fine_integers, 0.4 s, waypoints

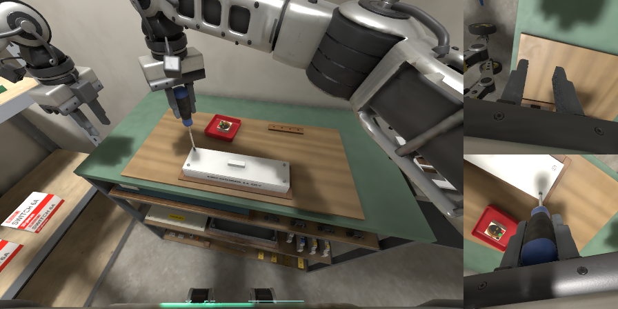R 459 114 206, 0 0 -100, -51 86 0, 29. L 444 335 170, 0 0 -100, 98 -20 0, 32. Base. Head 0 50. Camera 116 0 450, 64 0 -77, 0 -100 0
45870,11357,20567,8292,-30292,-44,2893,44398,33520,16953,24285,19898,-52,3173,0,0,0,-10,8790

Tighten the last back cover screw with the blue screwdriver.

45929,11415,20262,-5913,-30872,23,0,44436,33532,16933,24286,19897,-59,3173,0,0,3,-5,8776
